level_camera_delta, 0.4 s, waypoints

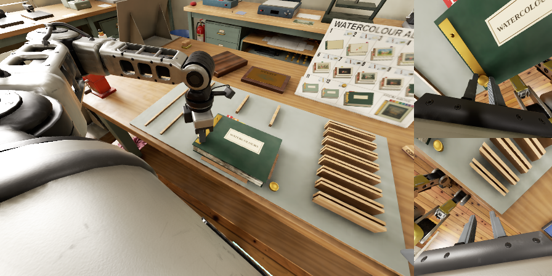R 339 290 3, 0 100 0, 93 0 36, 30. L -18 365 298, -1 100 0, 21 0 -98, 23. Base. Head 38 52. Camera 434, 0 79 62, 100 0 0

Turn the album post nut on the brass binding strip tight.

R500500500 L501500501500520500496 B500500500
